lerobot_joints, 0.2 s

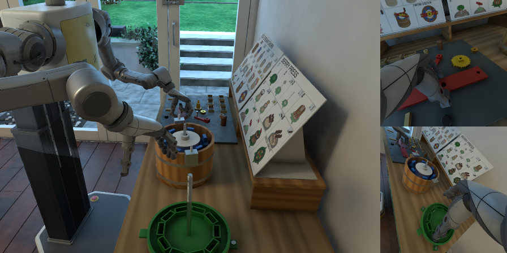R joints -10 89 12 131 98 -55 -11, 461 -408 1056, 0 0 -100, 68 73 0, 104, tips 9 -10 133, 25 112 135, 6 113 135, -11 113 131. L joints -14 42 -23 132 18 -55 57, 436 253 825, 5 -43 -90, -99 -12 0, 23, tips 15 -22 122, 17 -74 124, 7 -48 70, -10 -45 63. Torso joints 773. Base. Camera 637 -931 1463, -11 86 -50, 99 14 2
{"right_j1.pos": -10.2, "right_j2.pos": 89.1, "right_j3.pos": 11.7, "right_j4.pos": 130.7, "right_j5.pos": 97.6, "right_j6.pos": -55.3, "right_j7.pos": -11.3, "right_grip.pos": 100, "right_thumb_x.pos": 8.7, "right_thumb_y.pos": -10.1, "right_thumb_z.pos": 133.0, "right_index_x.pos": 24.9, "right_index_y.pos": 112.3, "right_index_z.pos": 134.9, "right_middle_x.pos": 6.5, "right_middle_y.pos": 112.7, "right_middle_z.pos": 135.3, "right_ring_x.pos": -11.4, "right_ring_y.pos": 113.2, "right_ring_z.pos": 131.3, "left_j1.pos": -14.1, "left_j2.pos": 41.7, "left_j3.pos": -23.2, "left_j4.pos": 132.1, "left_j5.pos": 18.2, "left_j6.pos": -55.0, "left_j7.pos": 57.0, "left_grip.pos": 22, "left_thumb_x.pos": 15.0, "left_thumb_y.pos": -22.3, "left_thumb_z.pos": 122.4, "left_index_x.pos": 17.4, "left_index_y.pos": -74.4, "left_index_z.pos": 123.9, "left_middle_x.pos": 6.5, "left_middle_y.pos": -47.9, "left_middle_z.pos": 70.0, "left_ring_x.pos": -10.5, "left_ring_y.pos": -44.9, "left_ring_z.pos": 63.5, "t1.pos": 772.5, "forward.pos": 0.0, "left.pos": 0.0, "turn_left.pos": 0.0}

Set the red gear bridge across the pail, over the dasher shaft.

{"right_j1.pos": -10.3, "right_j2.pos": 89.1, "right_j3.pos": 11.7, "right_j4.pos": 130.8, "right_j5.pos": 97.6, "right_j6.pos": -55.3, "right_j7.pos": -11.3, "right_grip.pos": 100, "right_thumb_x.pos": 8.8, "right_thumb_y.pos": -9.9, "right_thumb_z.pos": 133.1, "right_index_x.pos": 24.9, "right_index_y.pos": 112.2, "right_index_z.pos": 134.9, "right_middle_x.pos": 6.5, "right_middle_y.pos": 112.7, "right_middle_z.pos": 135.4, "right_ring_x.pos": -11.4, "right_ring_y.pos": 113.0, "right_ring_z.pos": 131.4, "left_j1.pos": -12.2, "left_j2.pos": 44.8, "left_j3.pos": -22.2, "left_j4.pos": 136.6, "left_j5.pos": 21.6, "left_j6.pos": -58.9, "left_j7.pos": 58.2, "left_grip.pos": 7, "left_thumb_x.pos": 16.5, "left_thumb_y.pos": -38.8, "left_thumb_z.pos": 118.4, "left_index_x.pos": 19.9, "left_index_y.pos": -59.4, "left_index_z.pos": 118.4, "left_middle_x.pos": 6.5, "left_middle_y.pos": -48.6, "left_middle_z.pos": 68.3, "left_ring_x.pos": -10.5, "left_ring_y.pos": -45.3, "left_ring_z.pos": 61.9, "t1.pos": 772.7, "forward.pos": 0.1, "left.pos": -0.2, "turn_left.pos": 0.0}
